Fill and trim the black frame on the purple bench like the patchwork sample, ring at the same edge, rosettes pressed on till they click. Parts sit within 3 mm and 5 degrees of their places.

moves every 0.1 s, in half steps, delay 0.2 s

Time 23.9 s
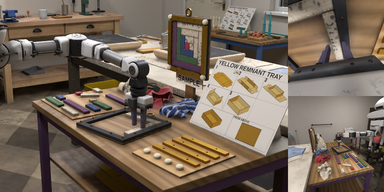C517 R495659665500600501573501432038e427588722

R444460542500478500500
R432466553500470500500
R428476557499466501500
R429482556499464501500
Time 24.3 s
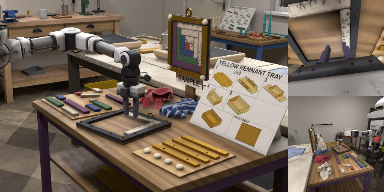C517 R485649673500600501581500441038e420583730

R432488550499462501500
R437492549500462500500
R438494548500464500500
R440496546499464501500e433498536
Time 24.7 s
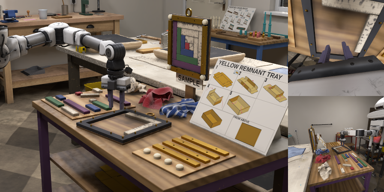C517 R470646684500600500594500466038e405579743

R441498545500464503500e433498533
R444498545501464501500e432494529
R444500545500464500500
R441502545499464501500
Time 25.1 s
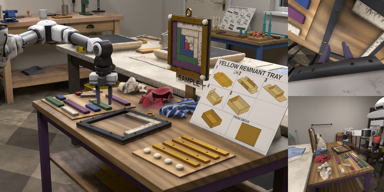C517 R457645695500600500600500493038e390577751

R440502546499464501500
R440504546500462500500
R438506548500462500500
R434508552500464500500
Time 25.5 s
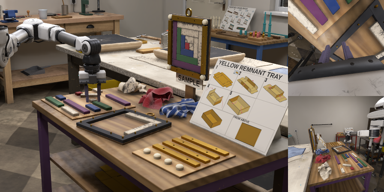C517 R444646705500600500598500521038e373576757

R429510556500466500500
R429514556501468501500
R432518553501472501500
R443520544499478501500
